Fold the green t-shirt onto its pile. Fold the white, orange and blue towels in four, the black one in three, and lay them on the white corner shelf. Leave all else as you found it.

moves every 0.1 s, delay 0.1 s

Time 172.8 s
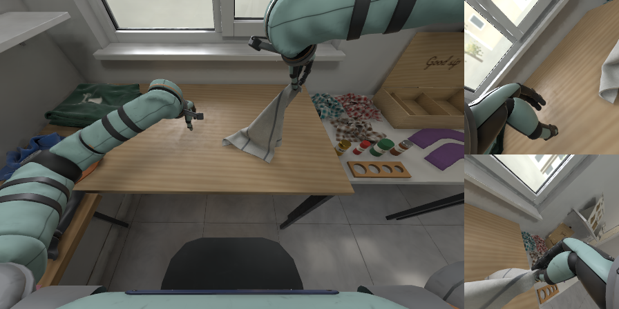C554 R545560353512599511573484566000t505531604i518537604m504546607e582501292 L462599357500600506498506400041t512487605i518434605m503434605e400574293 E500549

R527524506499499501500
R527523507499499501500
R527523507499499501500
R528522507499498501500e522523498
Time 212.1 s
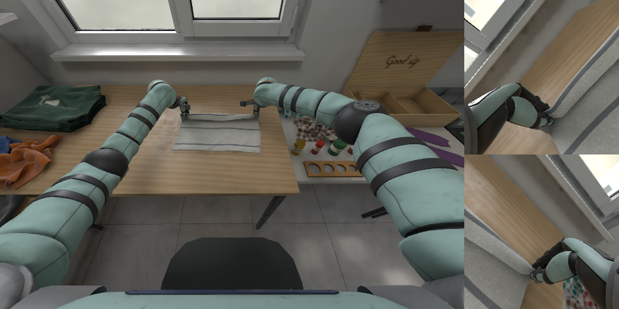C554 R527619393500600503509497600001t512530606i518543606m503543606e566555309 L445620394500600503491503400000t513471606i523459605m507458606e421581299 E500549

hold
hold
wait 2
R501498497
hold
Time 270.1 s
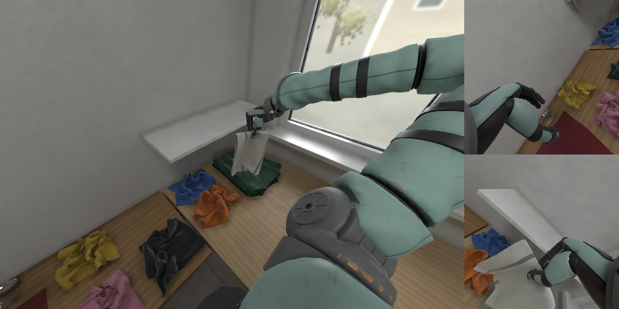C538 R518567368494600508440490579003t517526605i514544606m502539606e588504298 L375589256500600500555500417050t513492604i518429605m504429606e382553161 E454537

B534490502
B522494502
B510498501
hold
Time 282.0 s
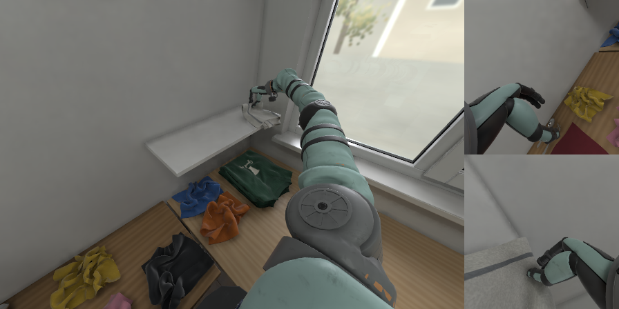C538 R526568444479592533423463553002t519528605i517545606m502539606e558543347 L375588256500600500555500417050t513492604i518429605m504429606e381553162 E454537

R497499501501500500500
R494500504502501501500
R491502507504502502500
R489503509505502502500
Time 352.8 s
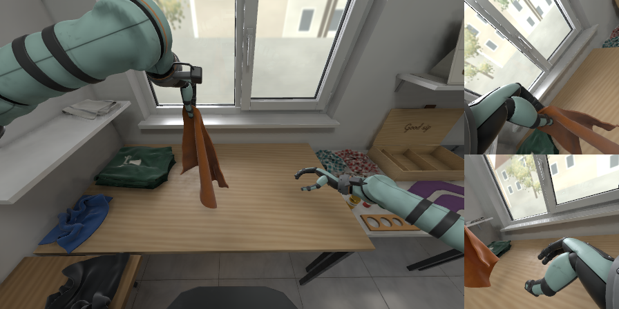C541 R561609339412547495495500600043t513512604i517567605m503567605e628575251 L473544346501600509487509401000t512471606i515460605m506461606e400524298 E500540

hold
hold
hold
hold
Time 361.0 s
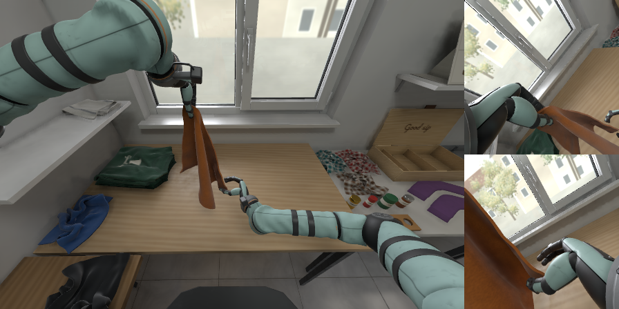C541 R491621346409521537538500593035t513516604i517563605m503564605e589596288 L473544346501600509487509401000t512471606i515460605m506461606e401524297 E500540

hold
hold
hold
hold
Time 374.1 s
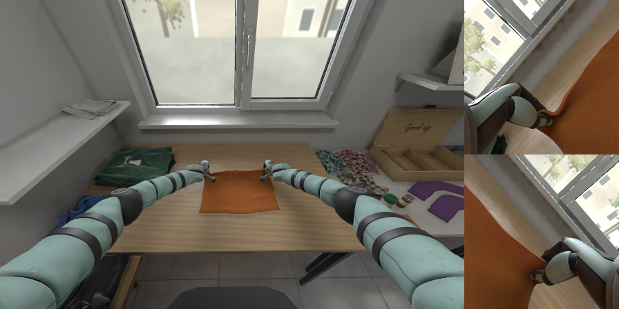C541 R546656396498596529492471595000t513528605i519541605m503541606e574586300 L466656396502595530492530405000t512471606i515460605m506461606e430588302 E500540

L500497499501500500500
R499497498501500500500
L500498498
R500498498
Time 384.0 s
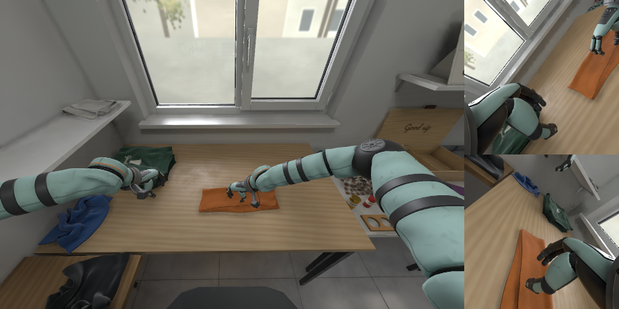C541 R504644345497600502412497548037t513515604i518564605m503564605e578555309 L434612333500600500479500402036t513485604i517436605m503437605e370554266 E500540

B509514501
B518526502
B523534503
B522535503
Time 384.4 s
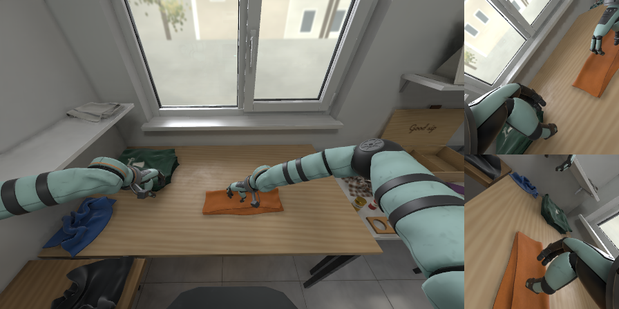C540 R502644346497600502412496548037t513515604i518564605m503564605e576555310 L432611334500600501479501402036t513485604i517436605m503437605e369554268 E500540

B518527502
B510514501
L511493492
L515491491501500502500
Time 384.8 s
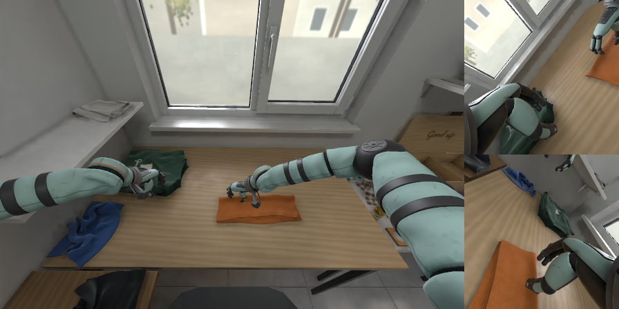C541 R507644344499600501412498548037t513515604i518564605m503564605e583555306 L436613332501600500479500402036t513485604i517436605m503437605e375554263 E500540

L509495494
hold
hold
hold
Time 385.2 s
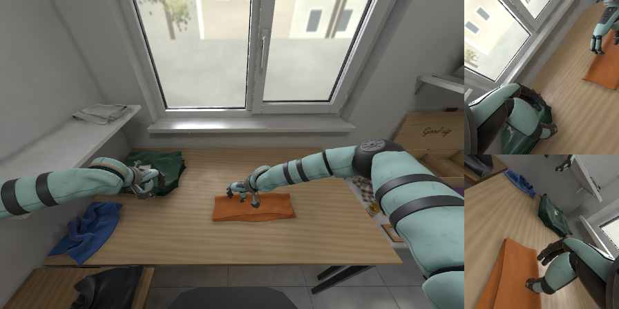C540 R503644346497600502412496547037t513515604i518564605m503564605e576555311 L433611334499600500479500402036t513485604i517436605m503437605e368554268 E500540

hold
hold
hold
R500499496500497500500 L504497497
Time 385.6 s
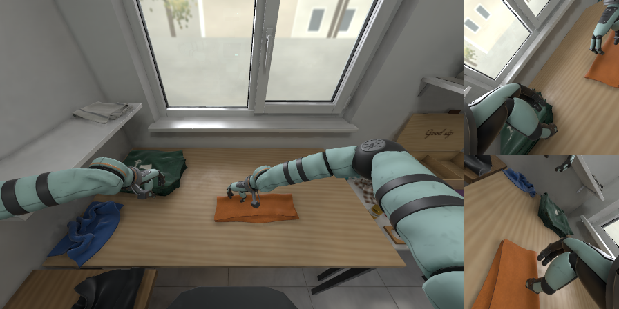C541 R504644345498600502412497548037t513515604i518564605m503564605e579555309 L434612333500600500479500402036t513485604i517436605m503437605e371554266 E500540

R492501496499494500500
R487503497499492500500e440462509
R489502503501491499500e429461504
R490501505502490499500
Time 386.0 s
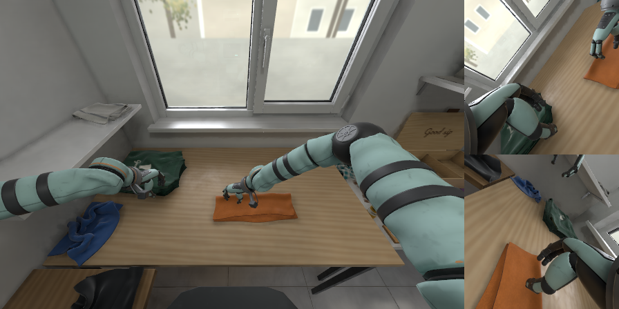C541 R500645345497600501408497539037t513515604i518564605m503564605e563547312 L433612333500600500479500402036t513485604i517436605m503437605e369554267 E500540

R487504499500488499500
R487507498500488499500e470510497
R487510498500488500500e479517497
R485513499500488499500e479522496
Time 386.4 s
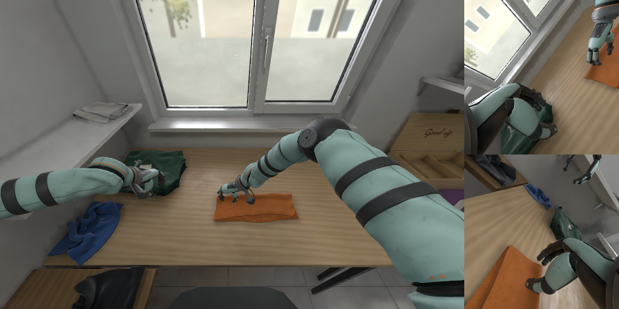C541 R495648346498600501402498521037t513515604i518564605m503564605e546544311 L434611333500600500479500402036t513485604i517436605m503437605e370554267 E500540

R481517499500488498500e482530496
R483517499500490499500e487530495
R488513499501493499500e491524496
R494507499501496500500e496516497
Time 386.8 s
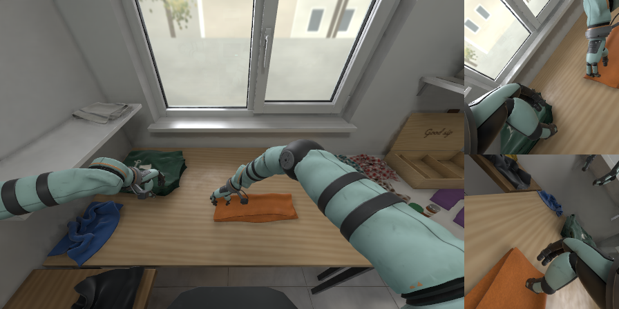C541 R487656345500600500400500505037t513515604i518564605m503564605e538555309 L434612333500600500479500402036t513485604i517436605m503437605e370554266 E500540

R499502499e499507498
Re499502499
R501499499500500500500
R501498499
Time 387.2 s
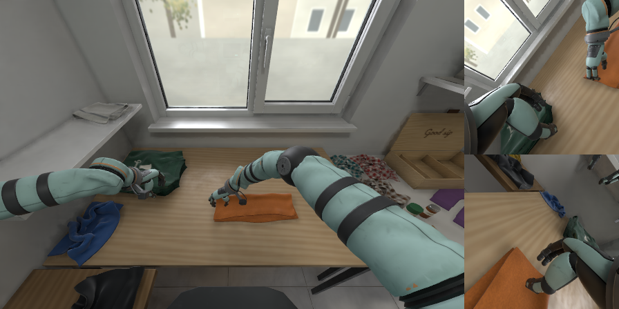C541 R486658346500600500400500502037t513515604i518564605m503564605e536559309 L434612333500600500479500402036t513485604i517436605m503437605e370554267 E500540

hold
R500500499
R500502499
R500504499e503509499
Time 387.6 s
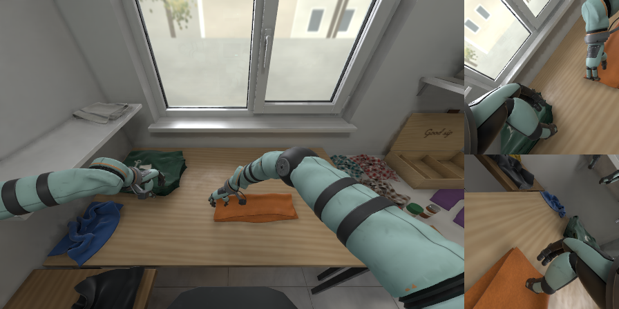C541 R485658346500600500400500502037t513515604i518564605m503564605e536559308 L434612333500600500479500402036t513485604i517436605m503437605e370554266 E500540

R500506499e503512499
R500507499e501513498
R500508499
R500508499
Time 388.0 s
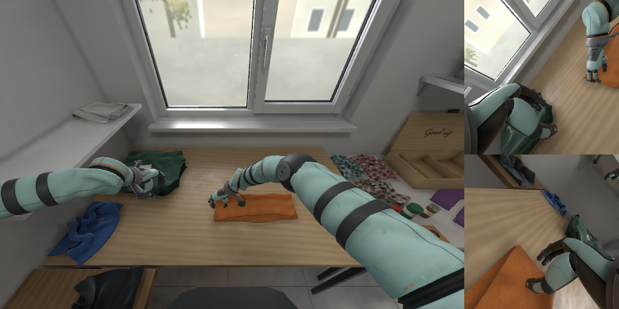C541 R485662346500600500400500502037t513515604i518564605m503564605e537563308 L434612333500600500479500402036t513485604i517436605m503437605e370554266 E500540

R501508499
R501506499
R501504498e503511499
R501502499t500501500
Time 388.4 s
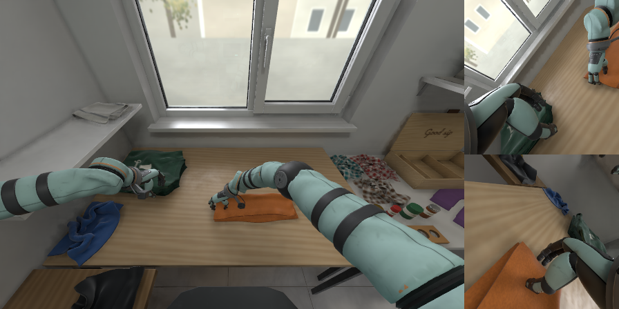C541 R485665346500600500400500502037t513514604i518564605m503564605e536568307 L434612333500600500479500402036t513485604i517436605m503437605e370554267 E500540

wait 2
R501501499
hold
R502501498t500505500i500496500m500496500
hold
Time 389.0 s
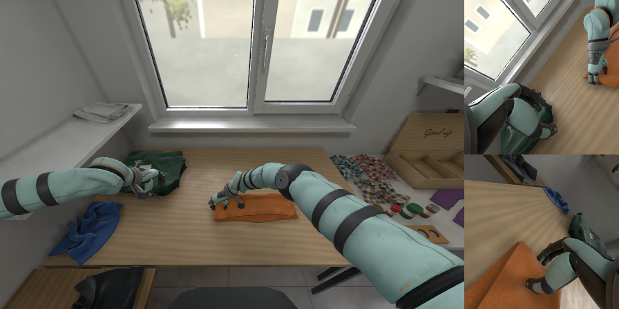C541 R485665346501600500400501502037t513515604i518564605m503564605e537570307 L434612334500600500479500402036t513485604i517436605m503437605e370554267 E500540

R503501499i500496500m500496500
R503501499t500504500i500496500m500496500
Rt500504500i500496500m500496500e506505500
R503501498t500504500i500496500m500495500
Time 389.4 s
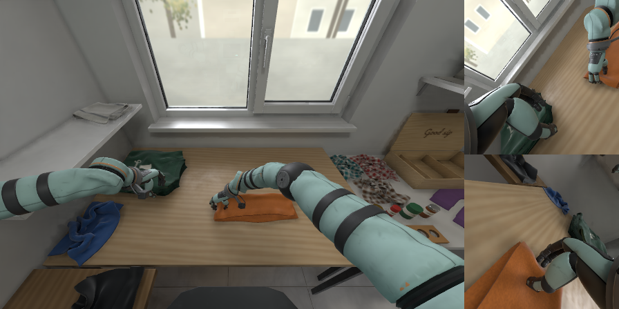C541 R485665346501600500400501502029t513517604i518559605m503559605e537569307 L434612334500600500479500402036t513485604i517436605m503437605e370554267 E500540

Ri500496500m500495500
R502501499t500504500i500496500m500495500
R503501499t500504500i500495500m500495500e505506499
Rt500505500i500495500m500495500e506506500
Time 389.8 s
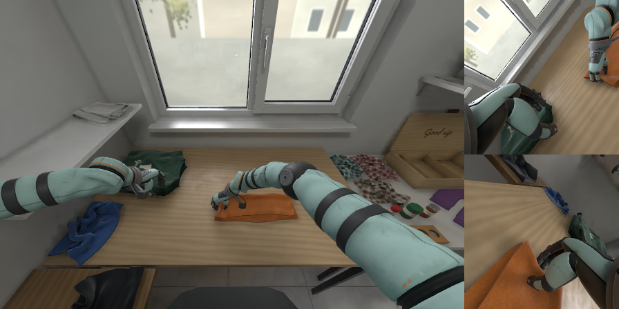C541 R486665346501600500400501502022t513520604i518555605m503554605e539569307 L434611334500600500479500402036t513485604i517436605m503437605e370554267 E500540

R503502499t500505500i500495500m500495500
R503502499t500505500i500495500m500495500
R503501498t499500500i500494500m500495500
R503502498t500499500i500494500m500495500e505506499
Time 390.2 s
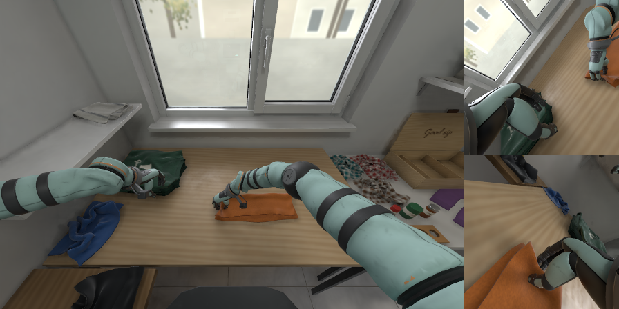C541 R487665347500600500400500502014t513523605i518550606m503549605e541570308 L434611334500600500479500402036t513485604i517436605m503437605e370554267 E500540

Rt500499500i500493500m500494500e505507499
Ri500492499m500494500
Ri500492498m501493499
Rt500506499i499494498m501497498
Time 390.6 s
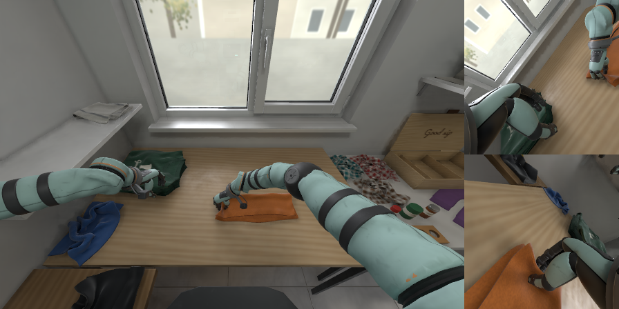C541 R487665346500600500400500502011t513521605i519545606m503544606e543570308 L434612334500600500479500402036t513485604i517436605m503437605e370554267 E500540

R503502499t501514497i498492497m501495497
Rt502521494i498488495m500493496
Rt502522493i498487494
Rm501492496
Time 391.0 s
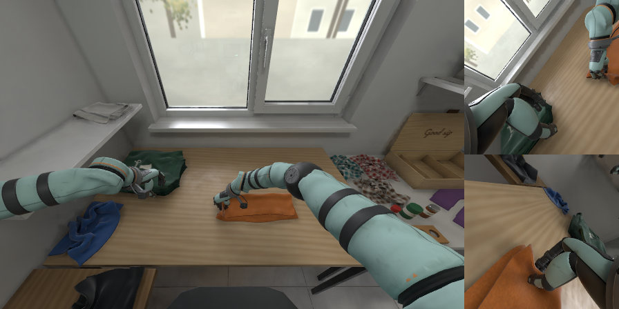C541 R487665346500600500400500502008t513522605i518541605m503543606e543570308 L434612334500600500479500402036t513485604i517436605m503437605e370554267 E500540

Rt501522493
Rm501492496
R504498498
R506493498500499501500t501523493
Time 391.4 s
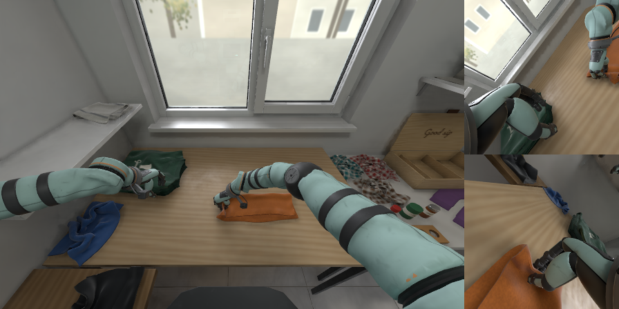C541 R487665346500600500400500502006t513521605i520539604m504542606e543570308 L434612334500600500479500402036t513485604i517436605m503437605e370554267 E500540

R508487499500499502500m502492496
R511480500500500503500t502524493i496490495e521486507
R514475499500500503500m501492496e527484507
R516472498500499503500
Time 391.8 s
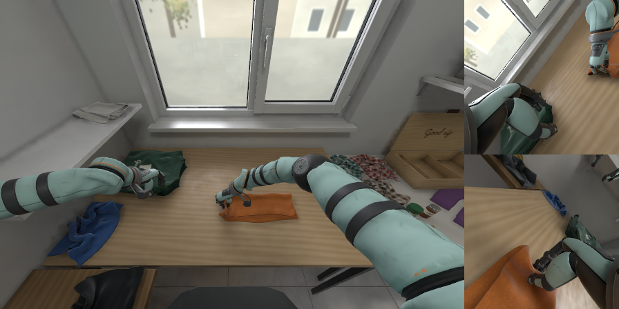C541 R490660346498600500400498502006t513521605i520538604m505541605e549565310 L434612333500600500479500402036t513485604i517436605m503437605e370554266 E500540

R518471499500499503500
R520474500499499503500m500491496
R522475500499499503500t502523493i496487494
R524476500499499503500
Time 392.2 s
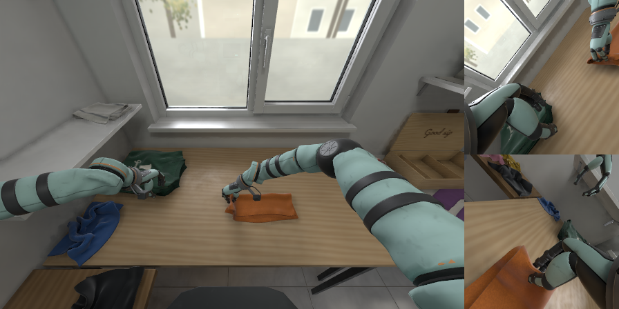C541 R497649346494600501400494501006t513523605i520540605m503541606e561555312 L434612333500600500479500402036t513485604i517436605m503437605e370554267 E500540

R526477500500499503500t502524493
R526480500500500503500
R519486499499500502500m502491495
R508494499i497487494
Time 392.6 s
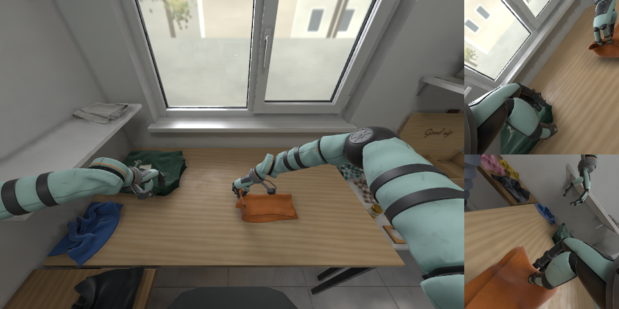C541 R508639346490599501401490500005t513523605i519540605m502541606e573548311 L434612333500600500479500402036t513485604i517436605m503437605e370554266 E500540

hold
R500499499t502524492
hold
hold
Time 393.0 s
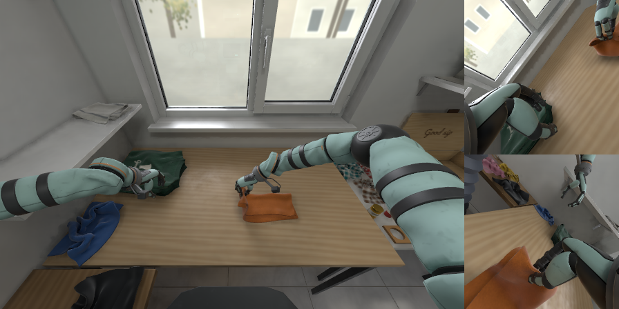C541 R510638347489599500401489500005t512523605i517540605m503541606e574547310 L434612333500600500479500402036t513485604i517436605m503437605e370554266 E500540

R514493499500500502500
R527488500500499503500
R532489500500499504500
R533492500500500504500
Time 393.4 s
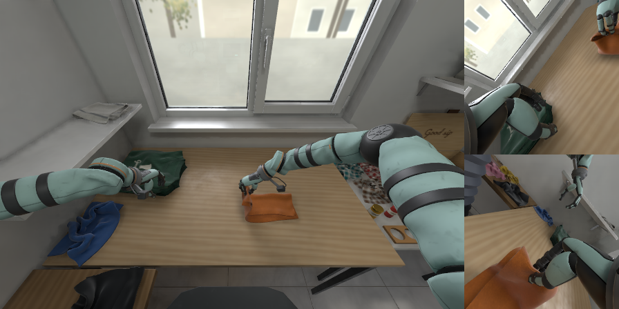C541 R516636347487599500401487499005t512523605i517540605m503541606e579546309 L434612333500600500479500402036t513485604i517436605m503437605e370554266 E500540

R533496500500500503500
R532500500500499503500
R532503501500499503500
R532506500499499503500
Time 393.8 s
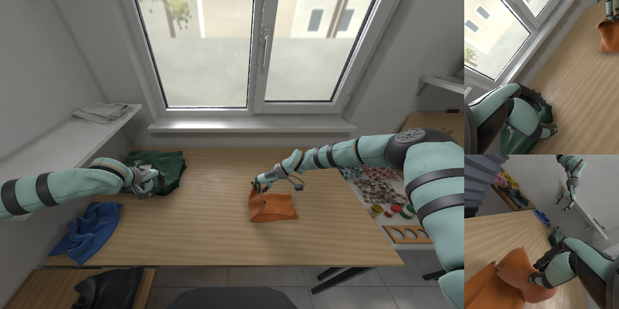C541 R529634347482598500402482499005t512523605i517540605m503541606e590547305 L434612333500600500479500402036t513485604i517436605m503437605e370554266 E500540

R530510500500500503500
R528514500500500503500
R527517500500499503500
R524519500500499503500
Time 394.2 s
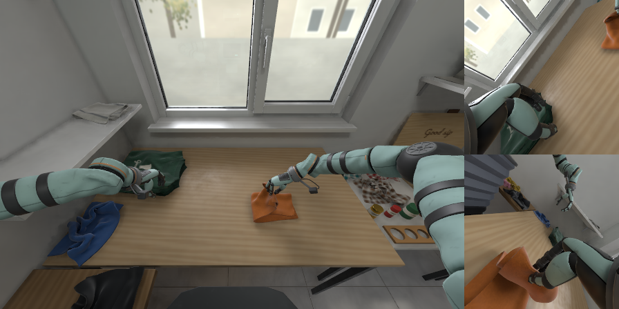C541 R543639347477597500403477498005t512523605i517540605m503541606e596553302 L434612333500600500479500402036t513485604i517436605m503437605e370554266 E500540

R522521500500500503500
R520523500500500503500
R516522500500500503500
R513520500501500502500
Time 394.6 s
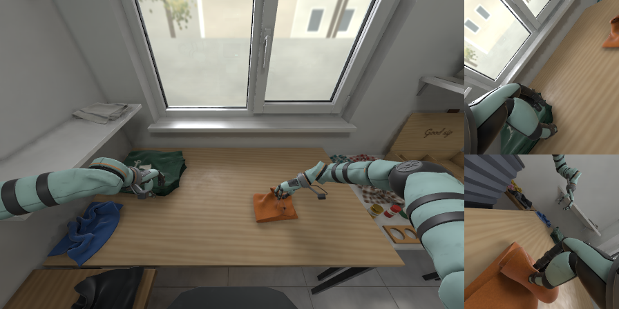C541 R553649348472596499404472497005t512523605i517540605m503541606e597564300 L434612333500600500479500402036t513485604i517436605m503437605e370554266 E500540

R509516499501500502500
R506511499
R503505499
R501500499500500500500
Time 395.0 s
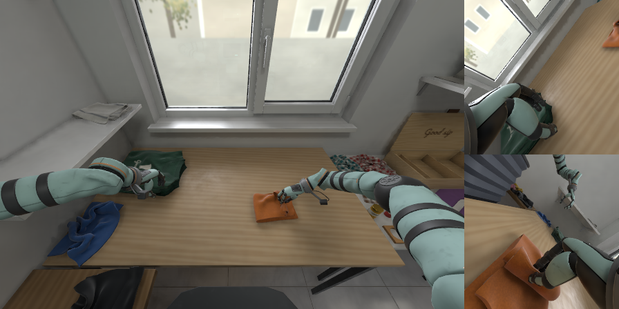C541 R557657348469595499405469497005t512523605i517540605m503541606e594574299 L434612333500600500479500402036t513485604i517436605m503437605e370554266 E500540

hold
hold
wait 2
R499498499
hold
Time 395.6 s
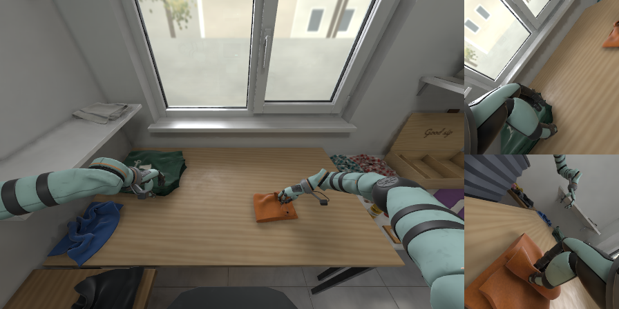C541 R557657348469595499405469497005t512523605i517540605m503541606e593574299 L434612333500600500479500402036t513485604i517436605m503437605e370554266 E500540

hold
hold
R503496499500500504500
R507493498500500507500
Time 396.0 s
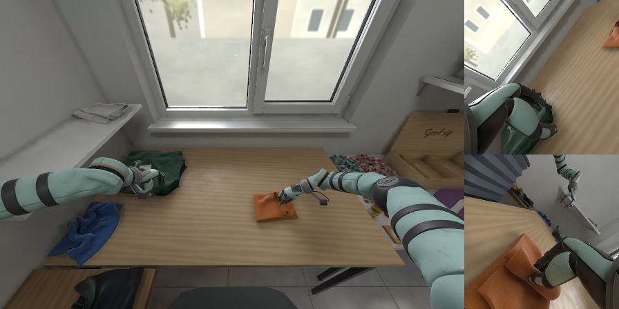C541 R557657348468595499405468497005t512523605i517540605m503541606e593574299 L434612333500600500479500402036t513485604i517436605m503437605e370554266 E500540

R509492498500500508500
R508492498500500508500
R504495498
hold
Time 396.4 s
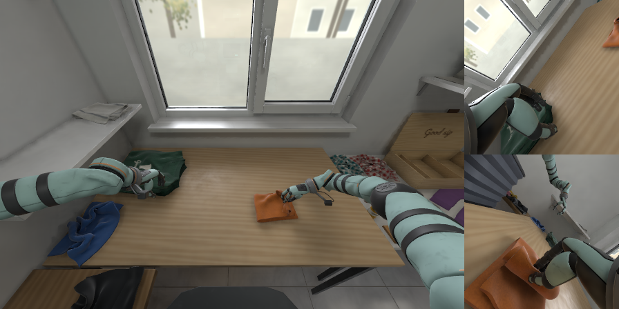C541 R560654348458591499409458497005t512523605i517540605m503541606e593578297 L434612333500600500479500402036t513485604i517436605m503437605e370554266 E500540

hold
hold
R500497498t502520494i499490496m501494497
Rt501507498i501506501m500508500
R501496499t500491499i502523501m500521500
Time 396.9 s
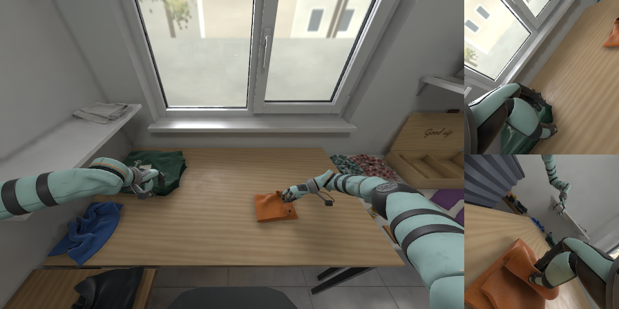C541 R560654348458591499409458497005t512523605i516541605m503541606e594578297 L434612333500600500479500402036t513485604i517436605m503437605e370554266 E500540

R501496499t501485499i502527501m501526499
R501497499t500483499i501524498m501521498
R502497498t500490500m501512499
R504497498t500496500i500505499
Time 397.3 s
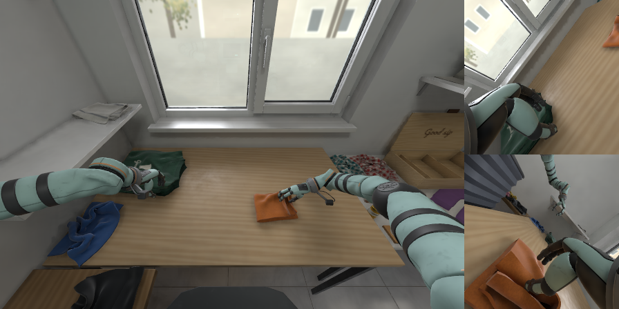C541 R560653348458591499409458497046t513510604i518568606m504568605e594577297 L434612333500600500479500402036t513485604i517436605m503437605e370554266 E500540

R504498499
R504498499
R504498499t500501500
R504498499
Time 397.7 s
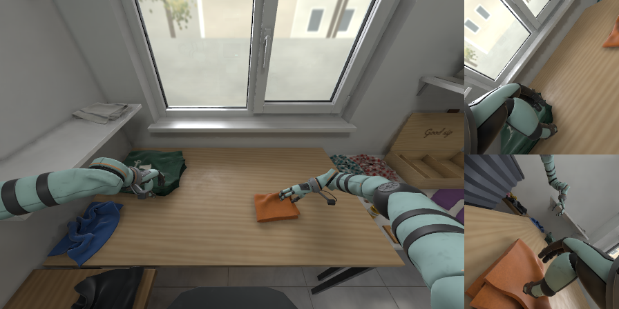C541 R562653348458591499409458497051t513507604i518571605m504571605e594577297 L434612333500600500479500402036t513485604i517436605m503437605e370554267 E500540

R503498498
R503497499
R503497499
R504498499
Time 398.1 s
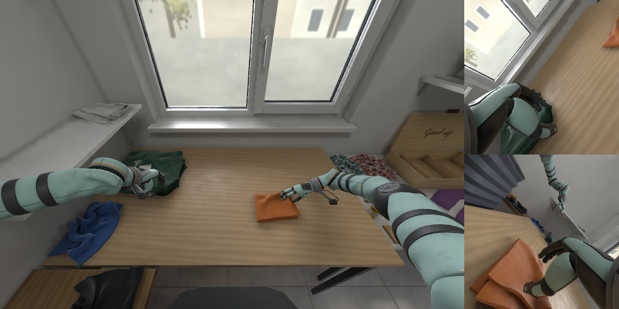C541 R564652348458591499409458497050t513508604i518571605m504571605e595577297 L434612333500600500479500402036t513485604i517436605m503437605e370554267 E500540

R504496499
R502490498
R500483498
R498475498500500498500
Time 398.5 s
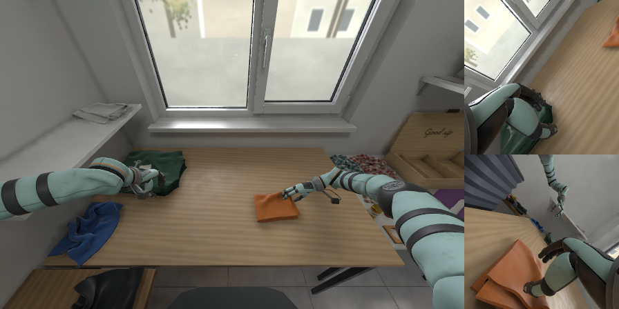C541 R565650348458591499409458497050t513508604i518571605m504571605e596576297 L434612333500600500479500402036t513485604i517436605m503437605e370554266 E500540

R494470498500500494500
R483474498500501489500e508458505
R472481498500501486500
R466488498500501486500
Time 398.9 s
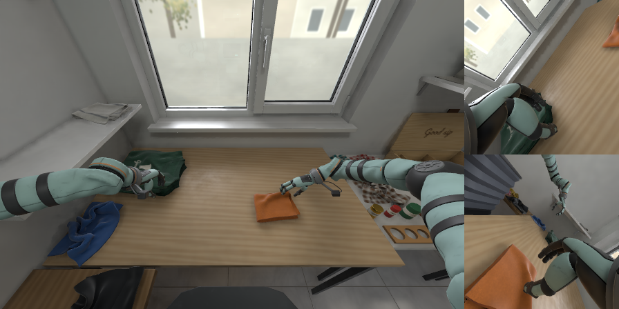C541 R560640348470595500405470498050t513508604i518571605m504571605e602560297 L433612333500600500479500402036t513485604i517436605m503437605e369554267 E500540

R463495498500501487500
R464503498500501489500
R465508498501501490500
R466513498501500491500
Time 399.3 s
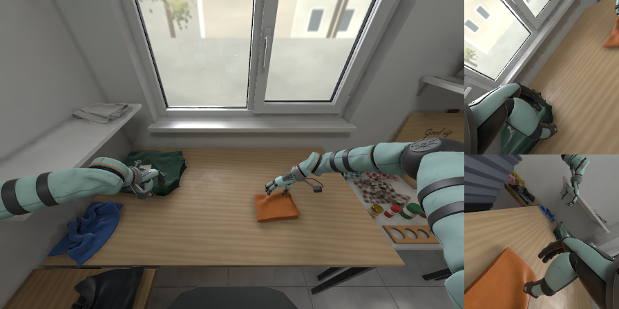C541 R545640348488599500401488499050t513508604i518571605m504571605e596549302 L434612333500600500479500402036t513485604i517436605m503437605e370554267 E500540

R470515498500500493500
R477514498500501495500
R484510498501501496500
R492505499501500498500
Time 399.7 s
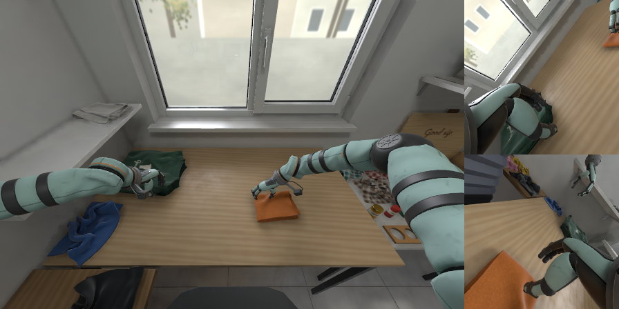C541 R533647347499600500400499500050t513508604i518571605m504571605e585550307 L434612333500600500479500402036t513485604i517436605m503437605e370554266 E500540

hold
R501499498500500500500
hold
R501500499t500503500i500497500m500497500
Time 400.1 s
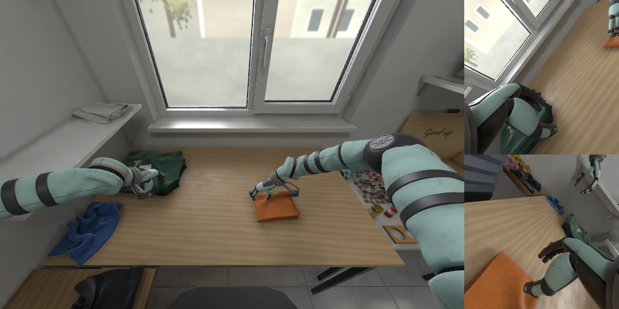C541 R531648347500600500400500500050t513508604i518571605m504571605e582551308 L434612333500600500479500402036t513485604i517436605m503437605e370554266 E500540

R499508501500500497500t500505500m500498500
R497518502500501493500t500502500
R496522502500501492500t500505500i500497500m500498500
R496521501501501493500t500499500i500499500m500499500
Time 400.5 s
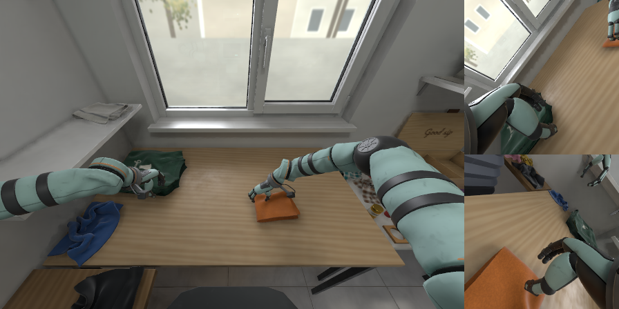C541 R531653348507600500400507501044t513511604i518568605m504569605e578553309 L434612333500600500479500402036t513485604i517436605m503437605e370554266 E500540

R497512500501501495500t500499500
Ri500501500
R501498499
hold
